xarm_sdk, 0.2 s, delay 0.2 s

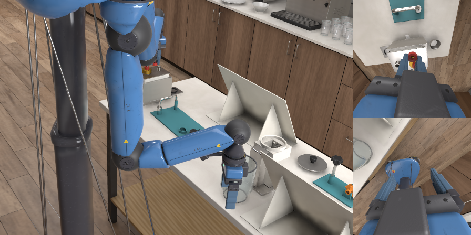R 390 -214 193, 0 0 -100, 0 -100 0, 94. L 142 727 229, 0 0 -100, -96 -26 0, 22. Base. Camera 151 -1296 1067, 5 87 -49, 100 -2 6
right.set_servo_cartesian([389.7, -214.1, 192.9, -179.9, -0.2, 0.2])
right.set_gripper_position(850)
left.set_servo_cartesian([142.2, 727.0, 228.9, -179.8, -0.2, -74.7])
left.set_gripper_position(200)
base.move(0.0, 0.0, 0.0)

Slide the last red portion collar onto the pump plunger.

left.set_servo_cartesian([106.7, 768.9, 258.3, -179.9, 0.1, -74.7])
left.set_gripper_position(4)
base.move(0.1, 0.0, 0.0)
